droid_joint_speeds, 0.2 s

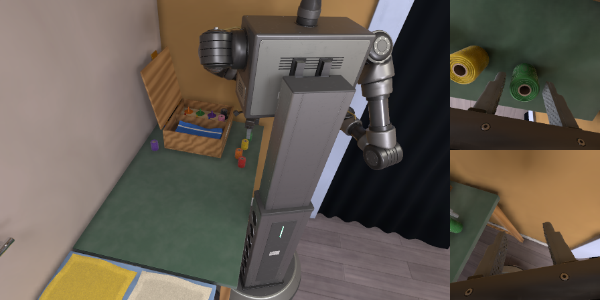R joints -33 14 -3 133 -13 -54 16, 341 -249 188, 68 13 -72, 20 -98 2, 50. L joints 62 -4 -119 70 -56 -17 -125, 413 10 45, 0 0 -100, 93 -36 0, 52. Torso joints 941. Base. Camera -757 387 969, 74 -16 -65, -16 -99 6

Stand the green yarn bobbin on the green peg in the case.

[0.00, 0.00, 0.00, 0.00, 0.00, 0.00, 0.00, 0.55, 0.00, 0.00, 0.00, -0.01, 0.00, 0.00, 0.00, 0.73, 0.000, 0.000, 0.000, 0.00]
